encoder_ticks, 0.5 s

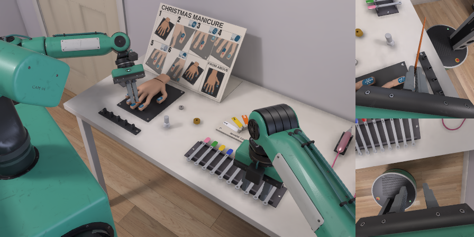R joints 103 52 -87 122 104 -97 54, 469 -215 184, 1 0 -100, 28 -96 0, 36. L joints 73 77 -76 105 124 -82 -80, 481 356 86, -17 -61 -78, -97 26 1, 4. Torso joints 473. Base. Camera 63 -448 793, 45 59 -67, 79 -61 0
3225,2644,1054,3434,3227,950,2665,36,2882,2923,1188,3242,3463,1118,1132,4,473,0,0,2048

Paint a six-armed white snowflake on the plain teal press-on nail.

3225,2644,1054,3434,3226,950,2665,36,2880,2922,1188,3247,3461,1123,1136,4,473,0,0,2048
